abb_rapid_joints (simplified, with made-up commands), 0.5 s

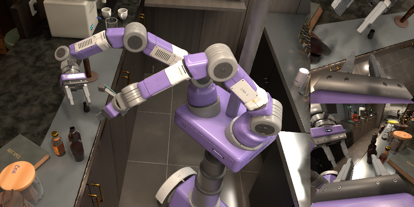R joints 24 41 -19 62 59 98 47, 533 -322 131, 27 89 -36, 95 -20 23, 55. L joints -55 51 -25 85 52 33 107, 469 -262 82, 21 -63 -74, -95 -31 0, 42. Torso joints 389. Camera 842 473 890, -48 -55 -68, -77 64 2
T_ROB_R: MoveAbsJ [24.2,41.1,-18.7,61.6,58.6,97.7,46.7], v10, fine, tool0;
T_ROB_R: g_MoveTo 54.7;
T_ROB_L: MoveAbsJ [-55.2,50.7,-25.2,85.4,51.8,33.0,107.2], v10, fine, tool0;
T_ROB_L: g_MoveTo 42.0;
Set_torso [389.4];

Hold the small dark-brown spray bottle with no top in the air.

T_ROB_R: MoveAbsJ [27.9,59.0,-12.5,45.5,70.1,98.4,62.9], v200, fine, tool0;
T_ROB_L: MoveAbsJ [-55.2,50.7,-25.2,85.4,51.7,33.1,107.3], v10, fine, tool0;
